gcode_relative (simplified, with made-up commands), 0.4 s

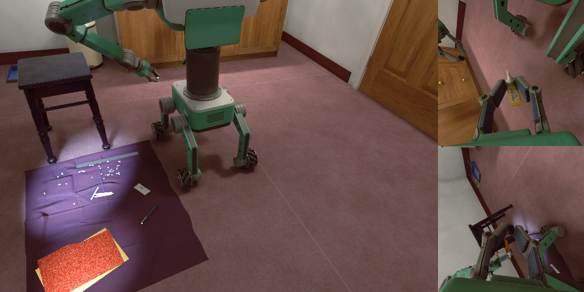R 388 -55 387, 39 71 -58, -65 -23 -72, 13. L 299 156 363, 19 -70 -69, -63 45 -63, 20. Base. Camera -1211 550 1125, 68 -37 -63, -44 -89 5

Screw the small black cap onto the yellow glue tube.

T1 G91 G1 X0.0 Y0.0 Z0.0 A0.0 B0.0 C0.0 S10.4
T2 G91 G1 X64.8 Y-67.1 Z-18.6 A-6.3 B3.4 C14.1 S17.2
